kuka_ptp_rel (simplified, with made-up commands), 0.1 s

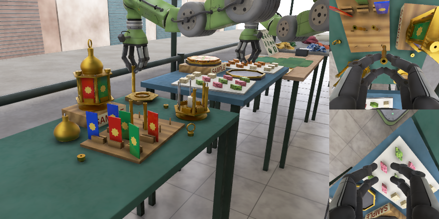R joints 40 -18 79 53 118 150 25, 392 -461 202, 0 0 -100, 61 79 0, 28, tips 19 -22 146, 18 22 146, -18 22 146, -18 -22 146. L joints -12 41 22 46 127 139 -39, 649 79 215, 1 -1 -100, 100 4 1, 7, tips 18 11 146, 18 -12 146, -18 -5 145, -18 5 145. Torso joints 790. Base. Camera -38 878 422, 54 -77 -34, -82 -57 0

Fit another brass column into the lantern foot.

R: GRIP(28.7)
L: PTP_REL {A1 -1.80, A2 -0.80, A3 1.65, A4 0.32, A5 -1.89, A6 2.82, A7 1.67}
L: GRIP(0.0)
